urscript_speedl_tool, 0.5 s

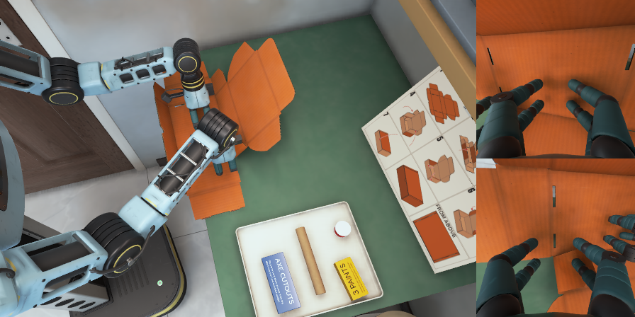R -79 855 415, -4 98 19, -26 -19 95, 50, tips 18 -33 131, 19 33 131, -19 34 131, -19 -33 132. L -140 877 540, 6 97 -25, -22 25 94, 36, tips 19 26 131, 19 -26 131, -19 -26 131, -19 25 131. Base. Camera 901, -4 90 43, 100 4 0

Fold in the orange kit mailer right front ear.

speedl(in_tool([0.005, -0.100, -0.028, 0.00, 0.00, 0.01]), a=5) # right
rq_move(140) # right
set_thumb([0.000, 0.000, 0.000]) # right
set_index([0.000, 0.000, 0.000]) # right
set_middle([0.000, 0.000, 0.000]) # right
set_ring([0.000, 0.000, 0.000]) # right
speedl(in_tool([0.000, -0.001, 0.000, 0.00, 0.00, 0.00]), a=5) # left
rq_move(160) # left
set_thumb([0.000, 0.001, 0.002]) # left
set_index([0.000, 0.000, 0.000]) # left
set_middle([0.000, 0.000, 0.000]) # left
set_ring([0.000, 0.002, 0.001]) # left
set_base([0.000, 0.000, 0.000])
